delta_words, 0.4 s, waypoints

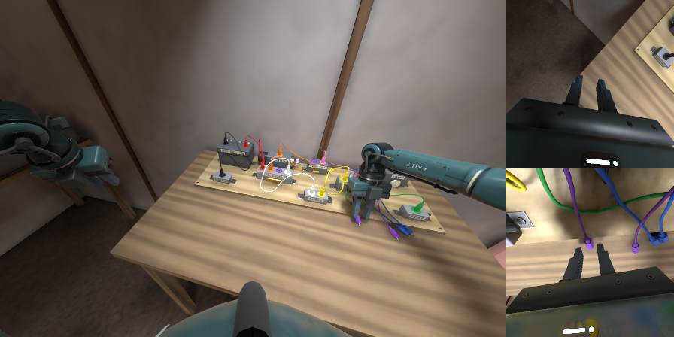R 362 468 351, -3 94 -34, 100 0 -8, 26. L -379 296 322, -11 90 42, 96 -1 26, 26. Base. Head 0 38. Camera 505, 0 62 79, 100 0 0

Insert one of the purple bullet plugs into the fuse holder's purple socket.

R down 16 cw 1 open 1 L down 1 near 1 B500500500 E503499
